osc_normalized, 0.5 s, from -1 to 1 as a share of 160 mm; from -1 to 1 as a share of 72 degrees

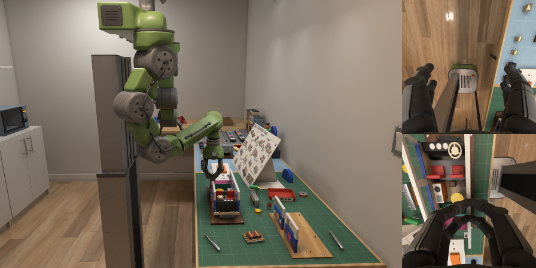R 293 -12 936, 0 0 -100, -100 0 0, 0, tips 18 -3 145, 18 6 145, -18 5 146, -18 -6 146. L 67 549 1005, 0 -1 -100, 100 1 0, 126, tips 18 74 147, 18 -74 147, -18 -74 147, -18 74 147. Base. Camera 203 -1132 1407, 3 97 -24, 100 -3 0

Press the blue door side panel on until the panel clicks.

[-0.006, -0.006, -0.102, 0.004, -0.002, 0.005, 0.99, 0.000, 0.000, 0.000, 0.000, 0.000, 0.000, 0.000, 0.000, 0.000, 0.000, 0.000, 0.000, -0.011, -0.007, 0.005, 0.000, -0.002, 0.000, -1.00, 0.000, 0.000, 0.000, 0.000, 0.000, 0.000, 0.000, 0.000, 0.000, 0.000, 0.000, 0.000, 0.000, 0.000, 0.000]
